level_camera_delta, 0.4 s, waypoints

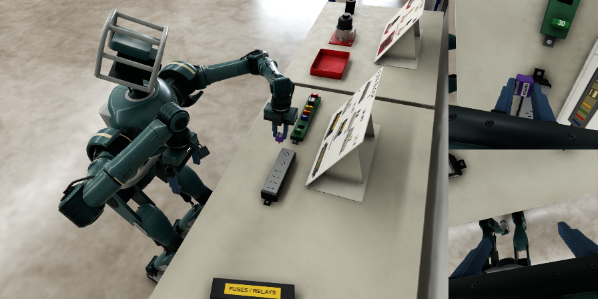R -172 767 716, 0 100 0, -42 0 -91, 110. L 129 916 1030, 0 100 1, 91 0 -41, 27. Base. Camera 1012, -6 69 72, 100 8 0

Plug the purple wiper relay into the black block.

R500500500 L519507450499500500473 B500500500
